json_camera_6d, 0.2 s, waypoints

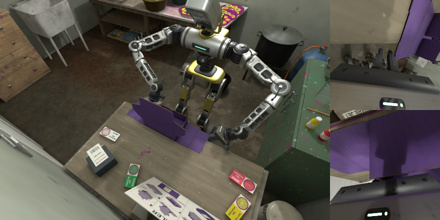R -102 42 1134, -25 88 41, 85 40 -35, 2. L 281 175 1070, -60 26 75, -65 -70 -28, 14. Base. Camera 969, -5 -60 -80
{"right": {"position": [-0.102, 0.042, 1.134], "rotation": [0.470, -0.259, 0.844, 0.848, 0.399, -0.350], "gripper": 0.002}, "left": {"position": [0.281, 0.175, 1.070], "rotation": [-0.458, 0.660, -0.596, -0.654, -0.704, -0.277], "gripper": 0.014}, "base": [0.000, 0.000, 0.000]}

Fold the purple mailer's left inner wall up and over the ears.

{"right": {"position": [-0.102, 0.045, 1.142], "rotation": [0.471, -0.259, 0.843, 0.847, 0.400, -0.350], "gripper": 0.001}, "left": {"position": [0.273, 0.158, 1.045], "rotation": [-0.452, 0.657, -0.603, -0.655, -0.704, -0.276], "gripper": 0.014}, "base": [0.000, 0.000, 0.000]}
